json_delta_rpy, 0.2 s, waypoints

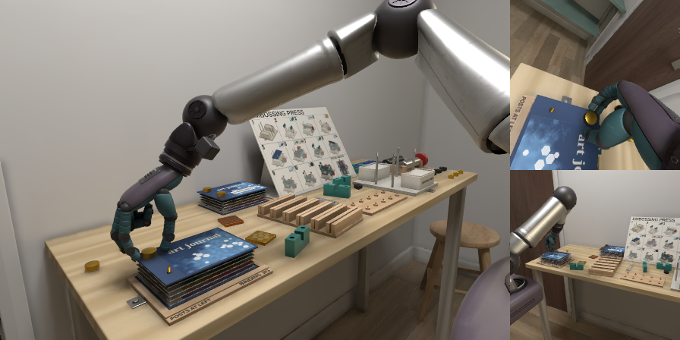R 571 218 63, 0 0 -100, 33 94 0, 31, tips 15 24 124, 24 70 126, 6 70 126, -10 40 66, -21 39 60. Base. Camera 83 433 298, 71 -67 -21, -69 -72 -3

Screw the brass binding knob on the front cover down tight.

{"arm": {"position": {"x": -2.2, "y": -1.2, "z": 0.2}, "rotation": {"roll": 0.0, "pitch": 0.0, "yaw": -0.6}, "grip": 0.20, "thumb": {"thumb_x": 0.0, "thumb_y": 5.0, "thumb_z": 0.0}, "index": {"index_x": 0.0, "index_y": -7.0, "index_z": 0.0}, "middle": {"middle_x": 0.0, "middle_y": -6.0, "middle_z": 0.0}, "ring": {"ring_x": -0.1, "ring_y": 0.1, "ring_z": -0.1}, "little": {"little_x": 0.3, "little_y": -0.1, "little_z": 0.1}}, "base": {"forward": 0.1, "left": 0.1, "turn_left": 0.0}}
